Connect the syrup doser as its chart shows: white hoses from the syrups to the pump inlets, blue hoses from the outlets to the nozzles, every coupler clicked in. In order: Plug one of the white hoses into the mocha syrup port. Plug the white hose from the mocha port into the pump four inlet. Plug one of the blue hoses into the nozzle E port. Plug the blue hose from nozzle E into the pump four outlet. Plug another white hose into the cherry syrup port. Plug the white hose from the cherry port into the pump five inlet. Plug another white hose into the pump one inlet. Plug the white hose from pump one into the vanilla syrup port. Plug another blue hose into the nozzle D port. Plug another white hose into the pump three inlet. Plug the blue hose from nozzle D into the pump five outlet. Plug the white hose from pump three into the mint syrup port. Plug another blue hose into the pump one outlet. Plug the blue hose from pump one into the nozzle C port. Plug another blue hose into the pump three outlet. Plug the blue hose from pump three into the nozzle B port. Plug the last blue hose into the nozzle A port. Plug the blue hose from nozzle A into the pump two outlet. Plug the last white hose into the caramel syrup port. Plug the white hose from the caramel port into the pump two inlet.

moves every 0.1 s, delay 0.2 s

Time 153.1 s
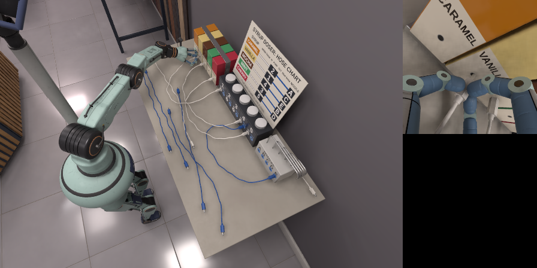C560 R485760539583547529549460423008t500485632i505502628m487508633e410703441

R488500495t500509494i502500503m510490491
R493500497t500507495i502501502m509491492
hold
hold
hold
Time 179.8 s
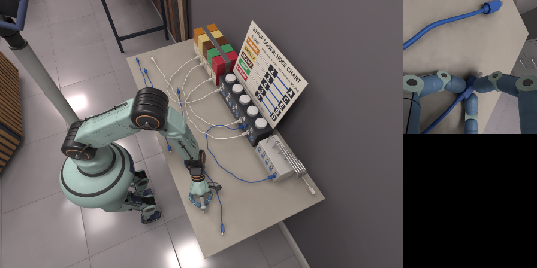C560 R498771307513575436422468446014t500485631i512507631m487510632e459643351

R500500500t500502500
R500495500
R500489500
R500483500t500502499i501501501m501497499
R500479500t500501500i502501502m499498500
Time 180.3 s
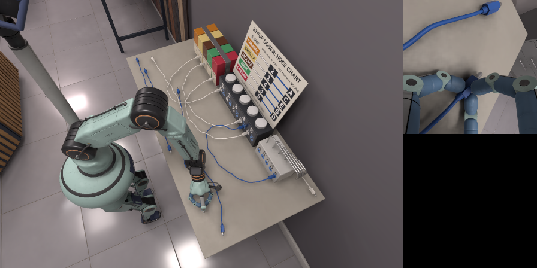C560 R498770307513575436423467446012t500484632i509505629m487509632e458642351

R500478500
R500481500m500498499
R500489500t500502499m502497499
hold
hold
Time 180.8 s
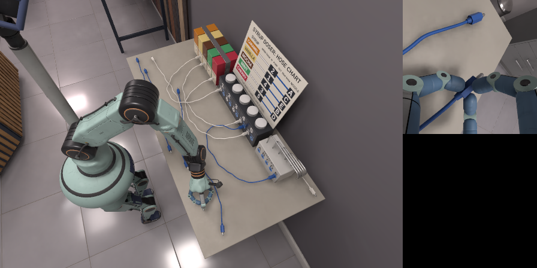C560 R498760307513575435423467446014t500484633i511506631m486508632e453635352

hold
R500488501498499500500t500504498i497498498m505496497
R500475502495498499500t500505497i496498497m506496496
R500464504493498499500
R500458504492498499500t500506497m506495496
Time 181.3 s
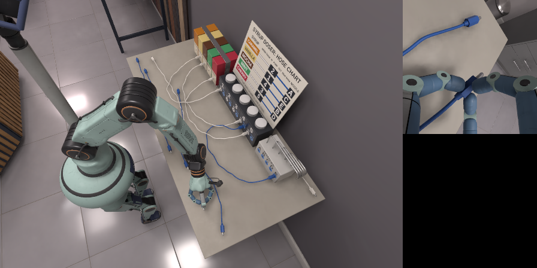C560 R498756308514574434423466446012t500484633i510505631m487508633e451633352

R501455504491498498500t500507496i498499499m508493494
R501454504491499498500i497498499m509492493
R502455504491499499500t500508495i496497499m510491492
R504454503491498499500t500509494i496497498m512490491
R507455503491498498500t500510493i496497498m513489489
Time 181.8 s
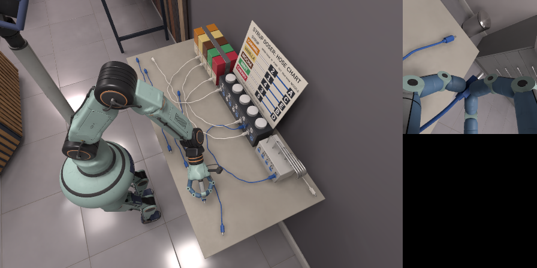C560 R499733310519563424424461448010t500485633i507504628m487509633e439622356

R509454503491498498500t500509494i498499500m511490490
R512456502492497498500t500510493i498499500m512489489
R514457501492496498500t500509493i500500502m511490490
R516457501492496498500t500508494i502501503m509490491
R518457501492496498500i503501504
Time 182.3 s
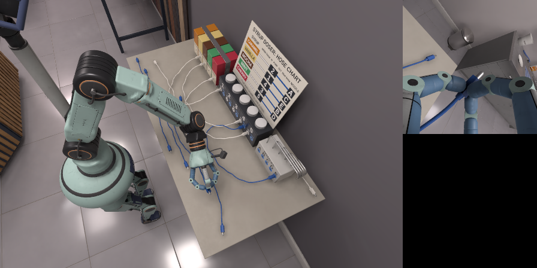C560 R504708311525550417425456451008t500485633i505503627m488509633e428615358

R519458500492496498500
R521458500493495498500
R521459499493495498500
R522460497492495497500m509489491
R523461493492496497500t500509493i500500501m510489489
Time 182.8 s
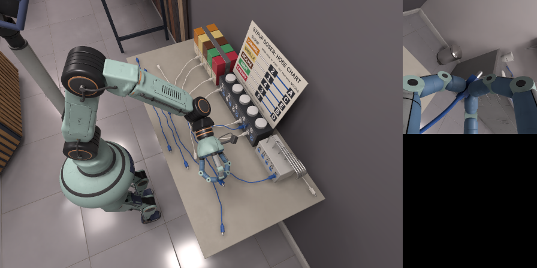C560 R514685311534538414427453451009t500485633i507503629m487509633e422612358

R523462489493496497500t500510493i498499500m511488488
R524465484495496498500t500511492i496498499m512487487
R524467479497496499500
R525470475499497499500
R525472472499497499500i497498499
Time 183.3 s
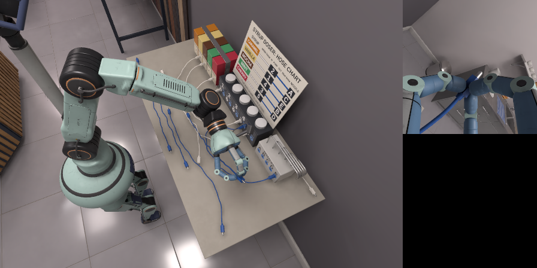C560 R527664306541527413429450451009t500486633i507504629m487509633e422612357

R524476469499496500500
R523478467500496500500
R523479467500497499500
R522480469500497499500
R519484474
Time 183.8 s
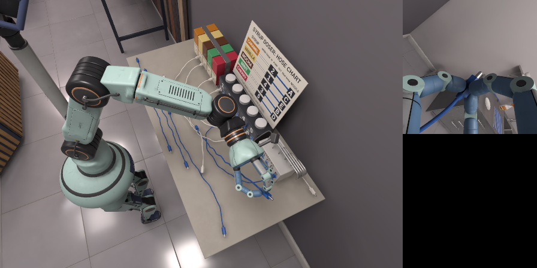C560 R541650290546527415431450447009t500485633i507504629m487509633e427615352

R513488480499498500500
R507493489i498498500m513487486
hold
hold
Rt500508494i502501503m509489490
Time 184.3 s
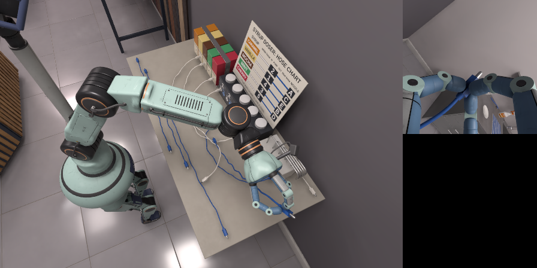C560 R549644280548526416433450445009t500485633i507504629m487509633e433618347

hold
hold
Rt500509493m510489489
hold
hold
